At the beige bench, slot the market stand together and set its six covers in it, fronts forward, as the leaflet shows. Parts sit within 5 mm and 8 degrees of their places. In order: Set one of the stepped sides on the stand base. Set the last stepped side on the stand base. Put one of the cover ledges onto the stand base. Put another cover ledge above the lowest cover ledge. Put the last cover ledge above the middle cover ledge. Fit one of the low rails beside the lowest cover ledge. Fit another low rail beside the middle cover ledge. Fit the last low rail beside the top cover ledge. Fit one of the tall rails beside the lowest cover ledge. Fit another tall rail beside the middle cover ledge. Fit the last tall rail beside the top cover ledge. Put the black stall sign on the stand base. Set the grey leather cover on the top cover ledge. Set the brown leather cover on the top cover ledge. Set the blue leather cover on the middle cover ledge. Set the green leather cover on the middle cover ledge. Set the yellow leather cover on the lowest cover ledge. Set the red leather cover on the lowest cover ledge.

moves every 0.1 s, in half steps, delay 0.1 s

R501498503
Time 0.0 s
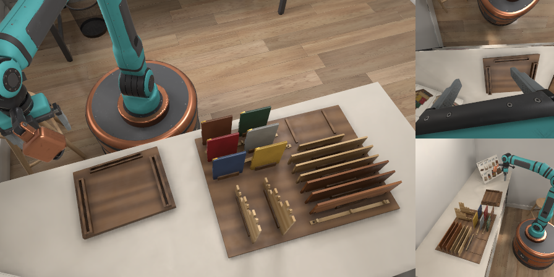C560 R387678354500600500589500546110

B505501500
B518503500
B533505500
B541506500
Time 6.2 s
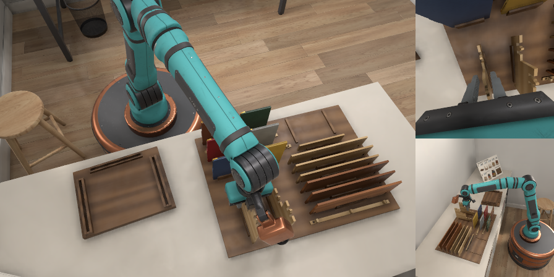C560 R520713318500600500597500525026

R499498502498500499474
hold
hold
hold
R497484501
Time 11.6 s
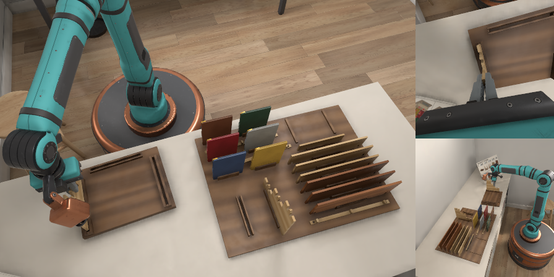C560 R400706327500600500595500532005

R501520503
R501496503
R501494503498500499500
hold
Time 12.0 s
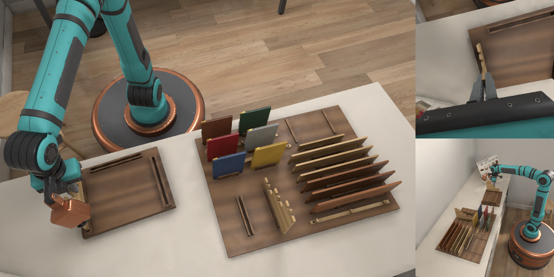C560 R400707327500600500595500532005

hold
hold
hold
R499486502
R499476502
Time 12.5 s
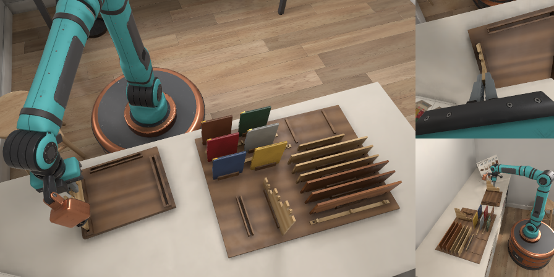C560 R400707327500600499595500532005

hold
R501484503
hold
hold
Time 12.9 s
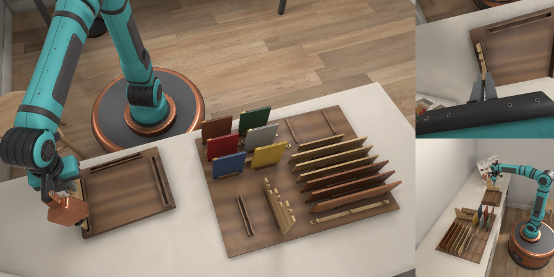C560 R400704327500600499595500532005

hold
R501500503
R501504503
R501508503500498500500
R501510503
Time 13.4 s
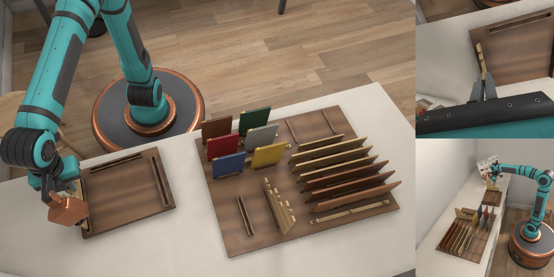C560 R400704327500600499595500532005

R501512503
R501512503
R501512503
R501512503
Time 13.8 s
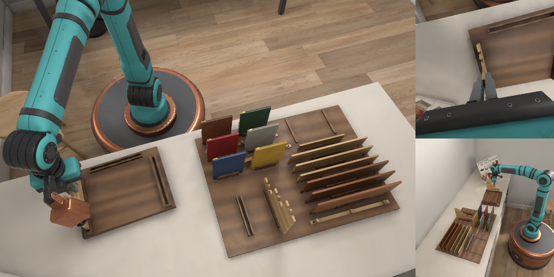C560 R400707327500600499595500533005

R501514503
R501518503500500500500
R501496503
hold
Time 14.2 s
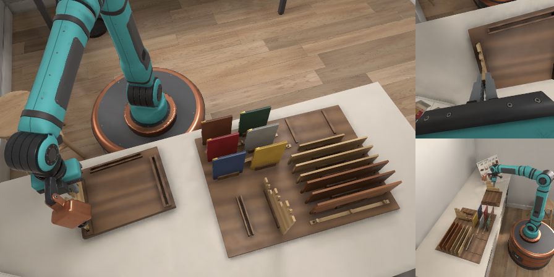C560 R400708327500600500594500533005

hold
R500494504
hold
hold
R501484503
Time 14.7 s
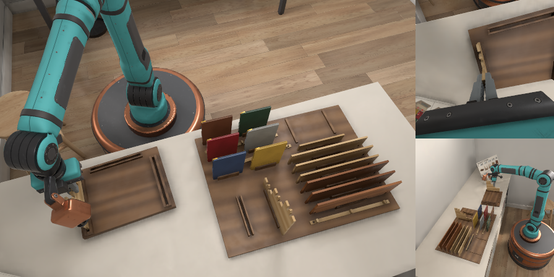C560 R400707327500600500595500533005

R501474503498502499500
R501474503
R501482503
R501492503500500500500
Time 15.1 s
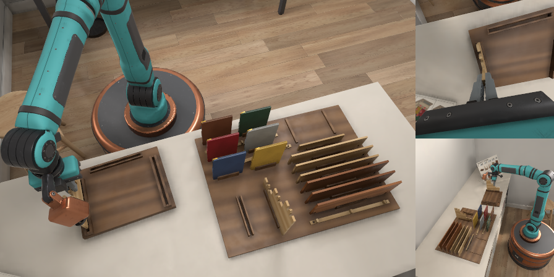C560 R400704327500600499595500532005

hold
hold
R501496503494500498500
R501496503488500497500
R499496502488500497500
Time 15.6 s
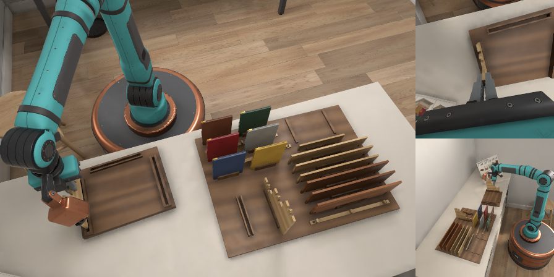C560 R400704327500600499595500532005

hold
R500498500496500498500
hold
R501496503
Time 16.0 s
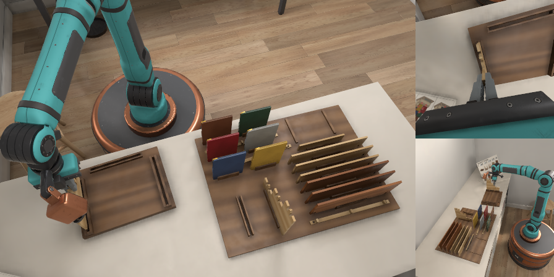C560 R400704327502600494595500532005

hold
hold
R501502503
R501508503
R501512503
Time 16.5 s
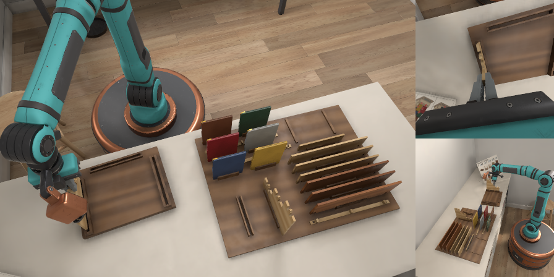C560 R400704327502600494595500532005

R501512503
R501512503
R501512503
R501512503
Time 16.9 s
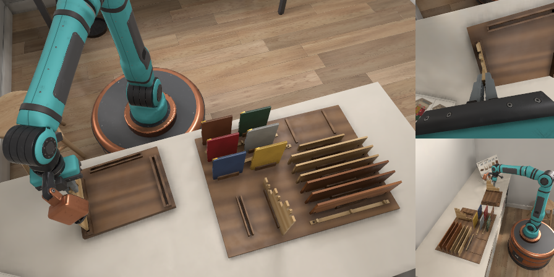C560 R400707327502600494595500532005

R501516503498500499500
R501520503
R501496503498500499500
hold
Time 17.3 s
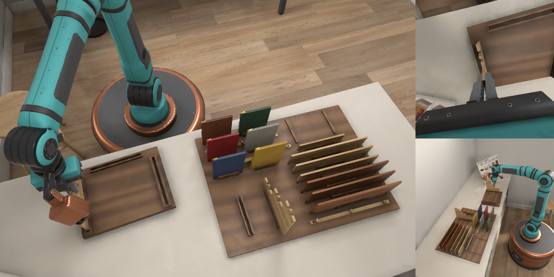C560 R400707327502600494595500532005

hold
hold
hold
hold
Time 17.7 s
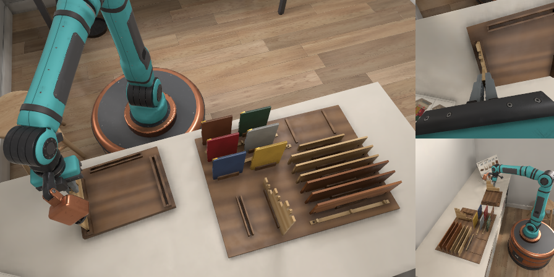C560 R400707327502600494595500532005

R502494501496498498500
R501490498493498497500
R501488498
R502488501
R501488503
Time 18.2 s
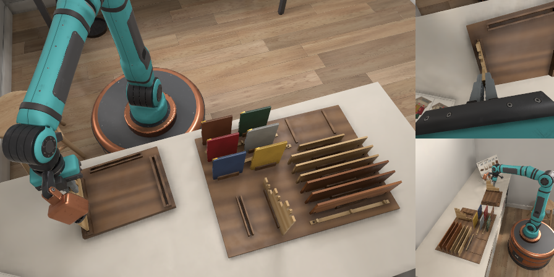C560 R400706326503600491594500533005

R501490503
R501490503
hold
hold
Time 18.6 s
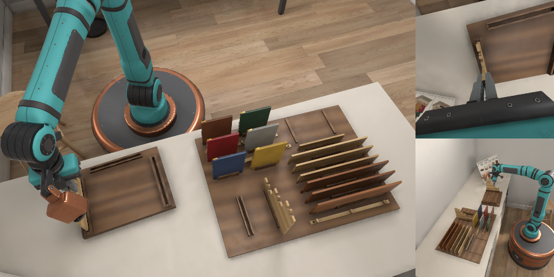C560 R400705326503600491594500533005

hold
hold
R499502502
R499506502499500502500
R499512502
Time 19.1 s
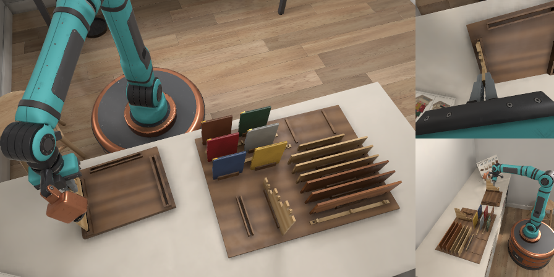C560 R400705326503600491594500533005

R501512503
R500512504
R501512503
R501512503
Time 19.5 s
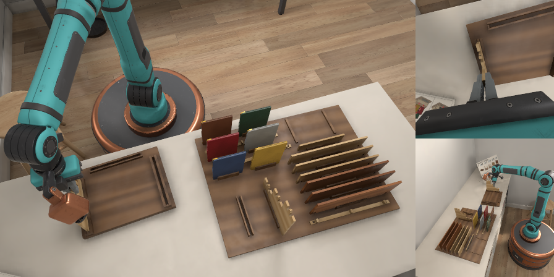C560 R400708326503600491594500533005

R501512503
R501514503
R501510503
R501506503
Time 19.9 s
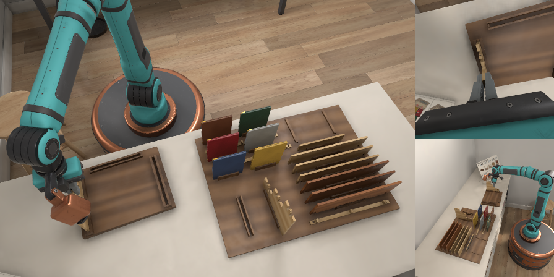C560 R400710326503600491594501533005

hold
hold
R501498503500500500521
hold
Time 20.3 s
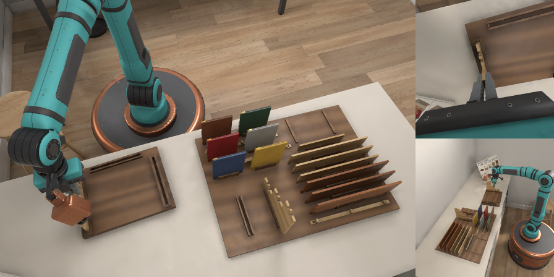C560 R400710326503600491594501533009

hold
hold
R499494502
R499474502
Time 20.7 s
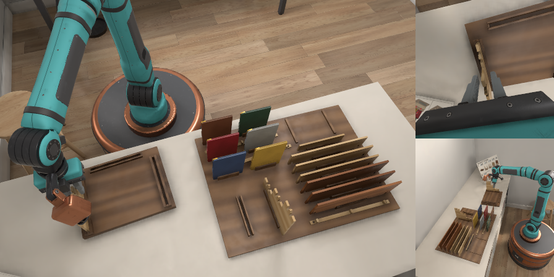C560 R400711326503600491594500533026

R501446503
R512412503
R524386503
R556384501
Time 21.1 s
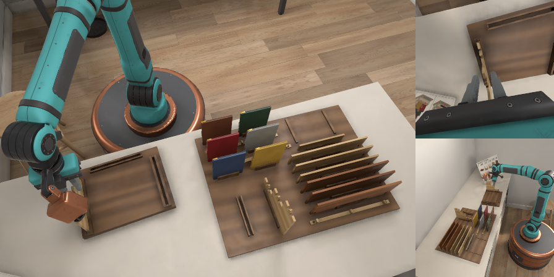C560 R401702326503600491594500533026

R586396500
R615424499
R632446499502502501500
R642466501
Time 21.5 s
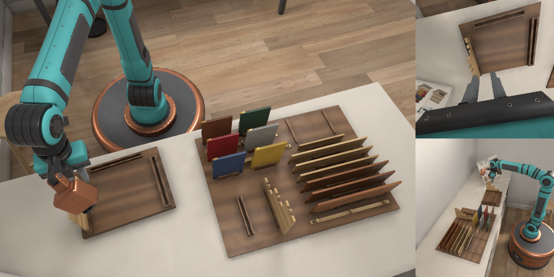C560 R417686326502600491595501533026

R646480501503502499500
R646492501503502499500
R647500499503502499500
R649502500503504499500
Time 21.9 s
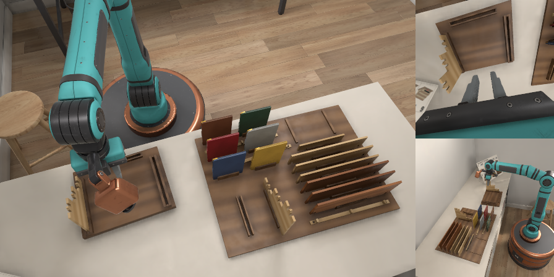C560 R437684326501600492595501532026

R649504500503504499500
R649506500503504499500
R649506500504502500500
R650506498504502500500
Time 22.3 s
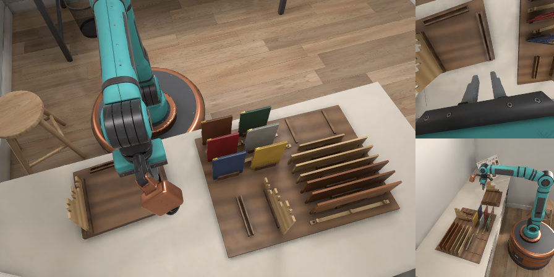C560 R460685325501600494596501530026

R649506500
R647508499503504499500
R647508499503504499500
R647510499503504499500
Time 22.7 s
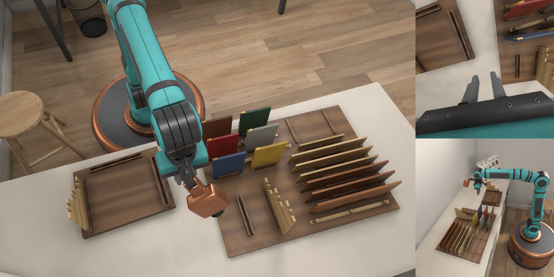C560 R483686325500600496596501528026

R648512497503502499500
R648514497503502499500
R647516499503502499500
R645520498503502499500
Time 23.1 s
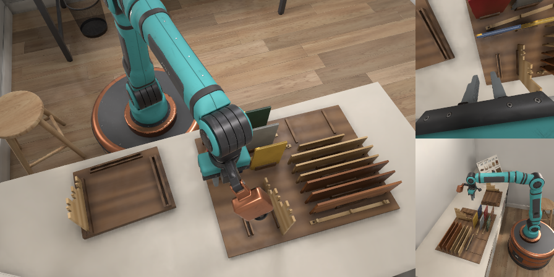C560 R507688324500600497596501527026

R643524500503502499500
R641534499503502499500
R634542498503502499500
R608550499
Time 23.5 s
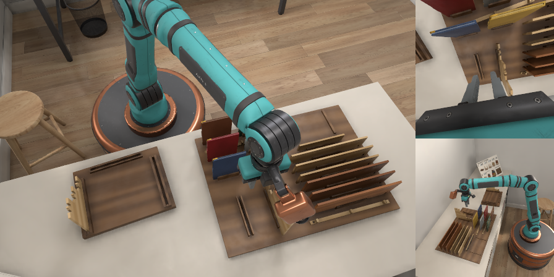C560 R532693324500600499597501526026

R575552500
R540538501
hold
hold
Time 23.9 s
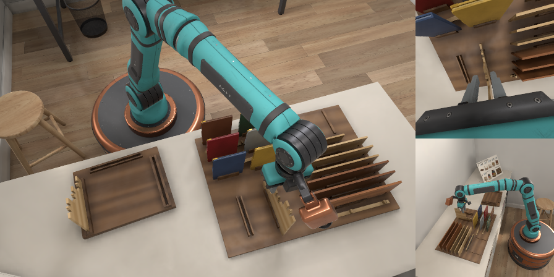C560 R542700324500600499597500525026

hold
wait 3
R494496500
hold
hold
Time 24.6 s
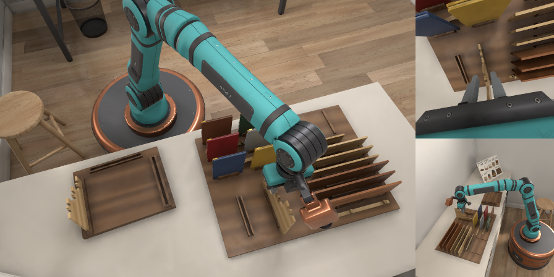C560 R542701323500600499597500525026

hold
R498498499
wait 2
R497514501
R497532501
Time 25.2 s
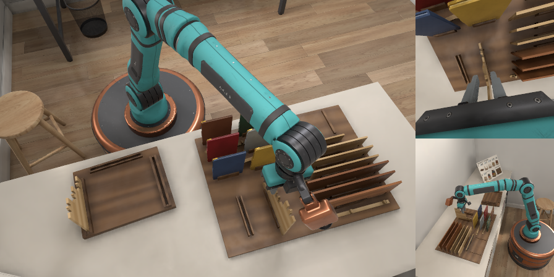C560 R542701323500600499597500525026

R497550501
R497558501
R497550501502502501500
R497540501
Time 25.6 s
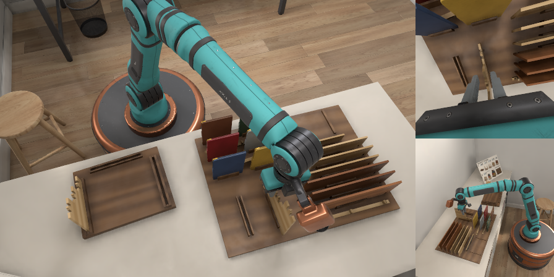C560 R542708323500600499597500525026

hold
R497510501500500500500
hold
hold
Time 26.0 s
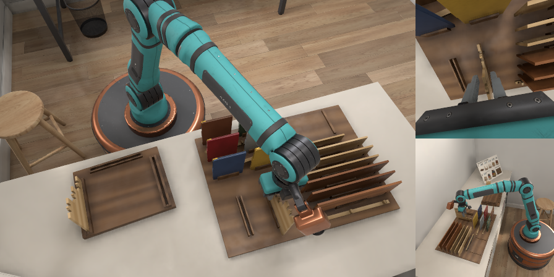C560 R542712323500600500597500524026

hold
R497498501500500500474
hold
hold
hold
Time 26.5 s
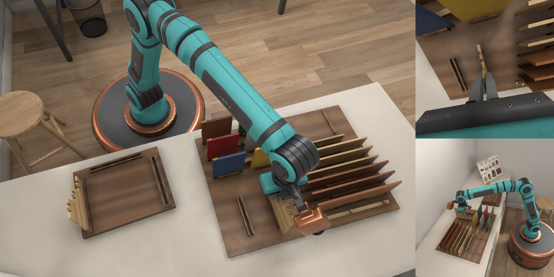C560 R542713323500600500597500525005

R497494501
R497476501
R497452501
R496424500
R488406497
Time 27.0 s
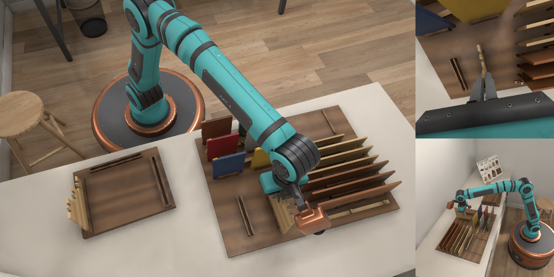C560 R542710323500600500597500525005

R460406486
R430416476
R399436468500498500500
R378452466
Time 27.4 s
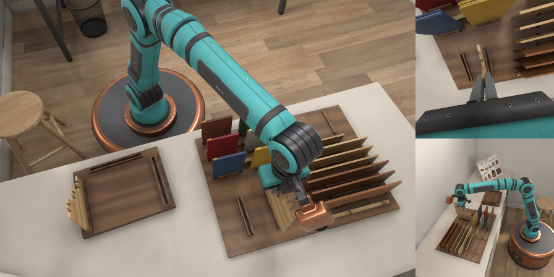C560 R537697321500600500597500525005

R368466470498496499500
R362474479
R359480490500496500500
R357486500499496502500
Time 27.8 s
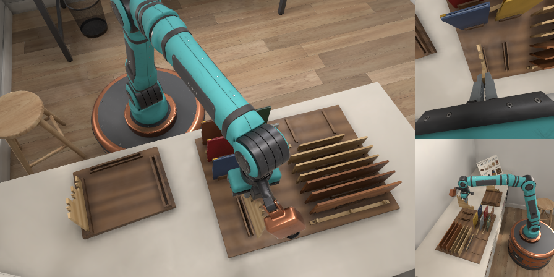C560 R518690316500600500597500526005

R358490514499494502500
R360492525
R365494540499494502500
R369498553
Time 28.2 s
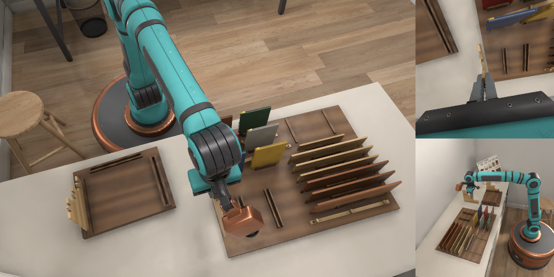C560 R495689317500600500596500529005

R374502566500496500500
R381506575500496500500
R388514584500496500500
R397524590499496502500
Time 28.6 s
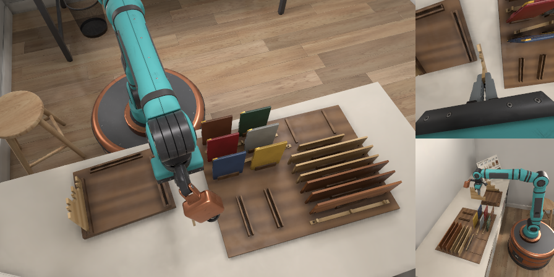C560 R473690328501600500595500531005

R407540592
R419556588
R443564567500498500500
R463564543
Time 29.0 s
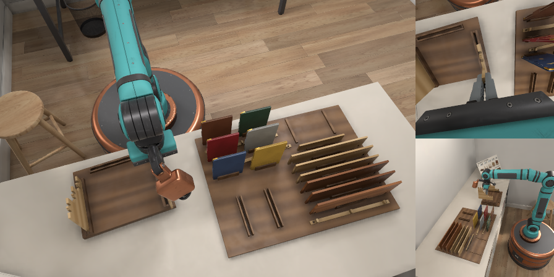C560 R460695340500600500595500532005

R483546521
hold
hold
hold
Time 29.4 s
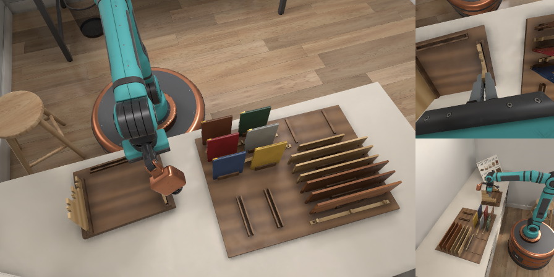C560 R455704345500600500594500533005

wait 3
R501498503
R503498503
hold
hold
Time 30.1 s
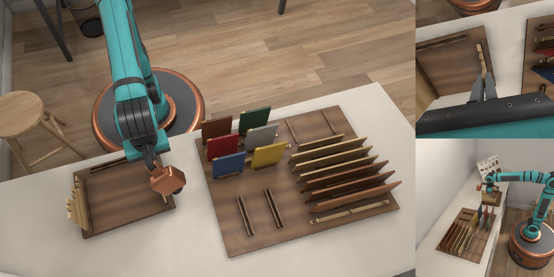C560 R455704345500600500594500533005

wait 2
R499500502
R500504500500502500500
R500508500
R500512500
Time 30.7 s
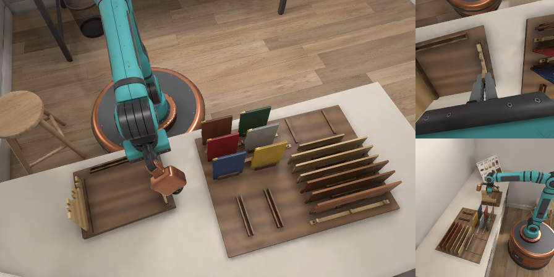C560 R455705345500600500594500533005

R499512502
R499514502
R501512503
R501516503
